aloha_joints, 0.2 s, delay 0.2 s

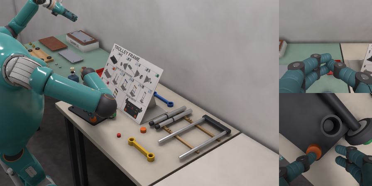R joints 51 54 -61 123 57 -89 111, 354 -175 808, 10 -2 -99, 80 -59 9, 33, tips 0 -25 144, 12 25 146, -12 26 147. L joints 49 56 -2 119 51 -95 122, 540 298 1143, 77 -9 -63, -11 -99 1, 0, tips 0 9 143, 12 2 144, -12 2 144. Torso joints 485. Base. Camera -415 -1443 1823, 54 66 -52, 77 -64 -1
[0.854, 0.969, -0.034, 2.073, 0.890, -1.667, 2.133, 0.00, 0.000, 0.009, 0.143, 0.012, 0.002, 0.144, -0.012, 0.002, 0.144, 0.894, 0.936, -1.066, 2.142, 0.993, -1.560, 1.944, 0.26, 0.000, -0.025, 0.144, 0.012, 0.025, 0.146, -0.012, 0.026, 0.147, 0.485, 0.000, 0.000, 0.000]

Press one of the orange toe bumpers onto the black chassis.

[0.864, 0.968, -0.039, 2.066, 0.888, -1.667, 2.131, 0.00, 0.000, 0.014, 0.144, 0.012, -0.001, 0.145, -0.012, -0.001, 0.145, 0.875, 0.920, -1.088, 2.106, 0.945, -1.533, 1.933, 0.29, 0.000, -0.028, 0.146, 0.012, 0.025, 0.146, -0.012, 0.025, 0.147, 0.484, 0.000, 0.000, 0.000]
